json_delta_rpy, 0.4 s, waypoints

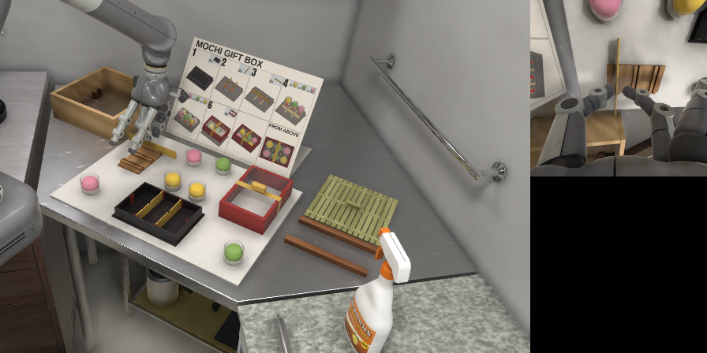R 641 50 74, -12 0 -99, -99 -2 12, 13, tips 0 -19 176, 30 125 157, 0 17 178, -30 125 157. Camera -260 -666 845, 73 29 -62, 45 -88 12

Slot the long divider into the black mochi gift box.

{"arm": {"position": {"x": -1.8, "y": -0.9, "z": -22.0}, "grip": 0.08, "thumb": {"thumb_x": 0.0, "thumb_y": -0.1, "thumb_z": 0.0}, "index": {"index_x": 0.0, "index_y": -0.3, "index_z": -0.5}, "middle": {"middle_x": 0.0, "middle_y": -0.3, "middle_z": 0.0}}}
